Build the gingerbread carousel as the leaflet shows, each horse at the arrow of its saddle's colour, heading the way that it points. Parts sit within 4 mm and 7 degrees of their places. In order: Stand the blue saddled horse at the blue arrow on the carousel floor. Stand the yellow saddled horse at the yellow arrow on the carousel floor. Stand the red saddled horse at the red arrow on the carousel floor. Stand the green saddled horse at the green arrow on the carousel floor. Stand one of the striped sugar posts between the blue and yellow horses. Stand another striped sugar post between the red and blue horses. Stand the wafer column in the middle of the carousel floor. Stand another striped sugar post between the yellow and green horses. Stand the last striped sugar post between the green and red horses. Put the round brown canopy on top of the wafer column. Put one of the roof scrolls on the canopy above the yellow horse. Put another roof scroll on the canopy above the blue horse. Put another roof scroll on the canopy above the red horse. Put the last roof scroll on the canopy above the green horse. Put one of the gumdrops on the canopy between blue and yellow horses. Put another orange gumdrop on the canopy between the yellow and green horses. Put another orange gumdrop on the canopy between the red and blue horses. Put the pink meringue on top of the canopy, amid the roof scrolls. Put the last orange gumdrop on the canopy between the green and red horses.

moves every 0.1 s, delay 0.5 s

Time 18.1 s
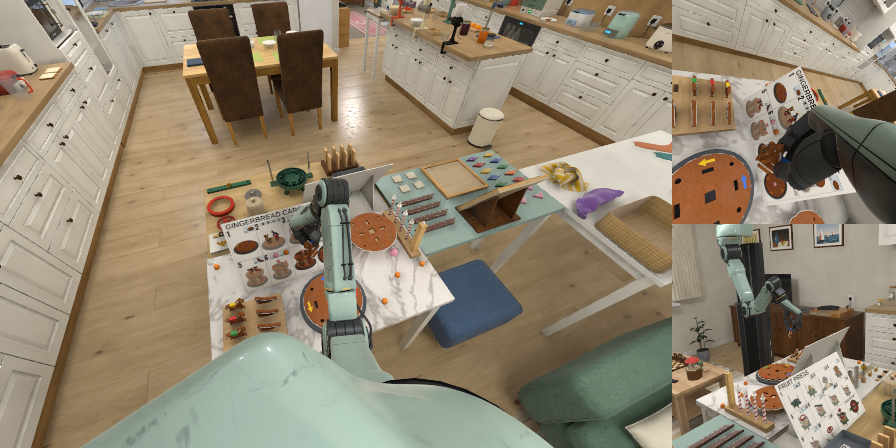C549 R484665381519598496415519549004t519545648i531568650m507568649r486552568e508645298 E554550

R514552500499524501500
R514551500499522500500
R512545500499519500500
R509538499500515501500
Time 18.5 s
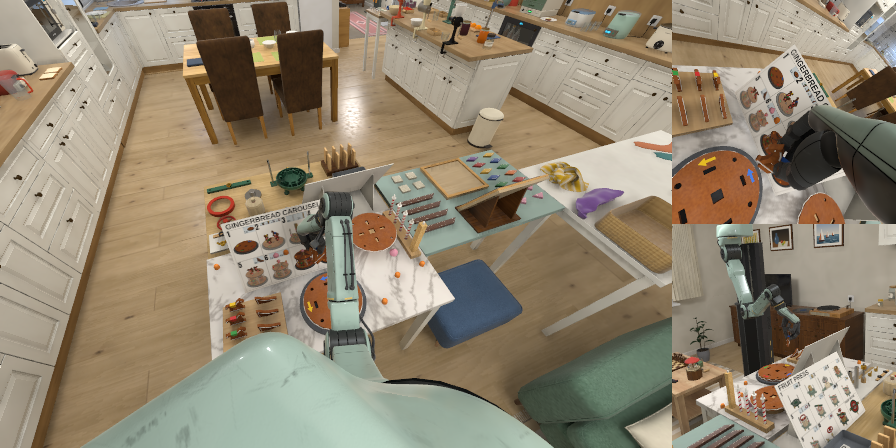C549 R488679381518598489428520566004t519545648i531568650m507568649r486552568e509649291 E554550

R505529499501509500500
R502519499501504500500
R501509499501502500500
hold
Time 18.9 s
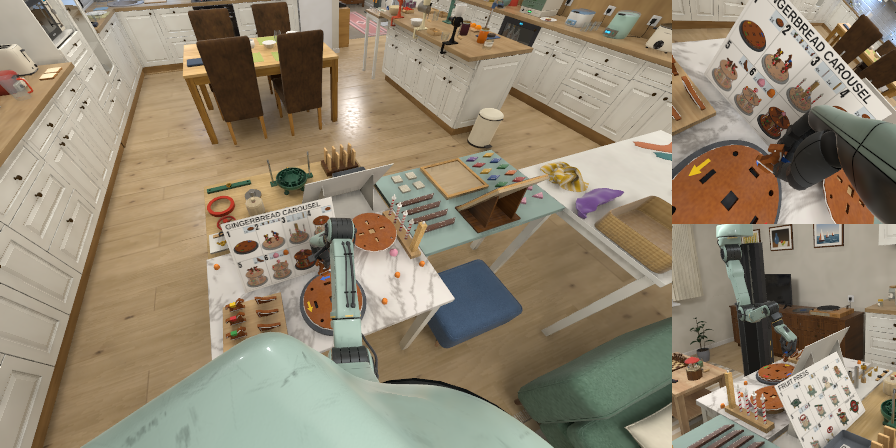C549 R494701381512597481453523585004t519545648i531568650m507568649r486552568e510653284 E554550

R500500499
hold
hold
hold
